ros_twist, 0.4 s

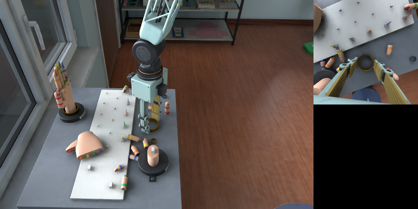R 776 -299 807, 0 0 -100, -49 -87 0, 65. Base. Camera 741 404 1544, 1 -74 -67, -100 -2 1

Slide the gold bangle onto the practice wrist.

twist: {linear: {x: -0.003, y: 0.020, z: 0.072}, angular: {x: 0.00, y: 0.00, z: -0.09}}
gripper: {position: 0.056}
cmd_vel: {linear: {x: 0.000, y: 0.000}, angular: {z: 0.000}}
